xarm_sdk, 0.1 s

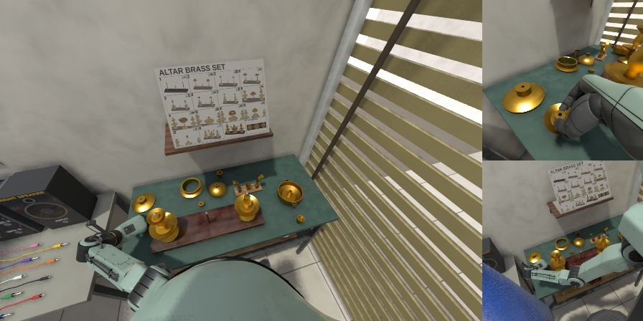R 584 416 42, 45 20 -87, 40 -92 0, 8, tips 19 37 148, 21 76 150, 8 53 82, -13 49 72. Base. Head -12 46. Camera 109 -16 902, 67 -15 -72, -21 -98 0
arm.set_servo_cartesian([584.1, 416.0, 42.4, -179.9, -29.6, 23.7])
arm.set_gripper_position(61)
arm.move_thumb(19.3, 37.2, 148.4)
arm.move_index(20.8, 76.3, 150.0)
arm.move_middle(7.7, 52.9, 82.3)
arm.move_ring(-13.3, 48.9, 72.5)
base.move(0.0, 0.0, 0.0)
head.move(-12.3, 46.4)

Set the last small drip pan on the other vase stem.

arm.set_servo_cartesian([598.5, 408.2, 81.2, -179.9, -29.6, 25.7])
arm.set_gripper_position(0)
arm.move_thumb(21.5, 53.1, 143.9)
arm.move_index(22.8, 61.3, 145.0)
arm.move_middle(7.7, 52.9, 78.3)
arm.move_ring(-13.3, 49.9, 69.5)
